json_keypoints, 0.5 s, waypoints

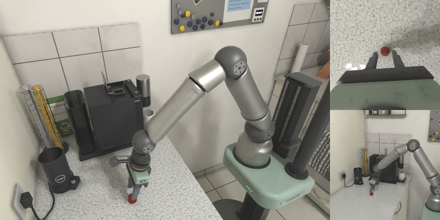R 601 -1 953, 27 0 -96, 1 -100 0, 42. Camera 675 500 1629, -32 -77 -55, -92 39 -1
{"arm": {"points": [567.9, -0.6, 1068.2, 600.7, 30.4, 952.8, 601.0, -31.5, 952.8]}}

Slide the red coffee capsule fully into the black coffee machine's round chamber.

{"arm": {"points": [569.3, -0.1, 1043.2, 602.1, 30.9, 927.7, 602.5, -31.0, 927.8]}}
